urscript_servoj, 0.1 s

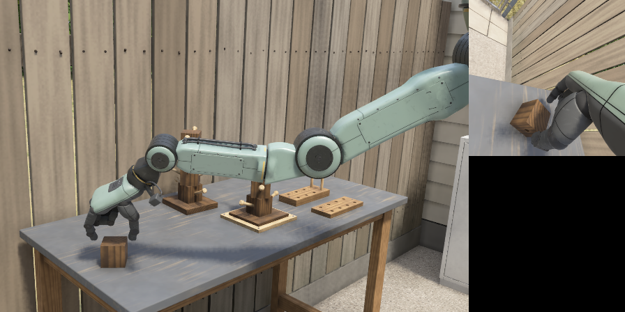R joints -54 51 42 -14 -54 -10, 600 628 76, 30 -17 -94, 49 87 0, 48, tips 19 10 149, 20 102 150, 8 53 89, -13 48 80. Torso joints 673. Camera -493 1048 569, 79 -56 -24, -57 -82 4
servoj([-0.9341, 0.8977, 0.7375, -0.2451, -0.9505, -0.1676])
rq_move(149)
set_thumb([0.019, 0.010, 0.149])
set_index([0.020, 0.102, 0.150])
set_middle([0.008, 0.053, 0.089])
set_ring([-0.013, 0.048, 0.080])
set_torso([0.673])

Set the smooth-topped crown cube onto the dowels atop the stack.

servoj([-0.9338, 0.9044, 0.6824, -0.2539, -0.9022, -0.1525])
rq_move(167)
set_thumb([0.020, 0.015, 0.149])
set_index([0.020, 0.097, 0.150])
set_ring([-0.013, 0.049, 0.079])
